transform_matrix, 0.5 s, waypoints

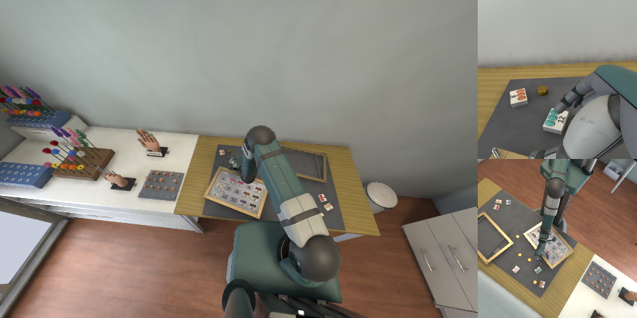R 567 291 82, 21 68 -71, 96 -29 0, 36, tips 15 11 124, 15 82 125, 7 43 74. Base. Camera 11 181 967, 56 6 -83, 11 -99 0
matrix: 0.204 0.957 0.207 0.567 0.677 -0.291 0.676 0.291 0.707 0.003 -0.707 0.082; gripper: 0.036; thumb: 0.015 0.011 0.124; index: 0.015 0.082 0.125; middle: 0.007 0.043 0.074
base: 0.000 0.000 0.000

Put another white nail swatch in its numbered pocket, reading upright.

matrix: 0.203 0.957 0.206 0.567 0.677 -0.289 0.677 0.291 0.707 0.002 -0.707 0.082; gripper: 0.037; thumb: 0.015 0.012 0.124; index: 0.016 0.083 0.125
base: 0.067 0.000 0.001
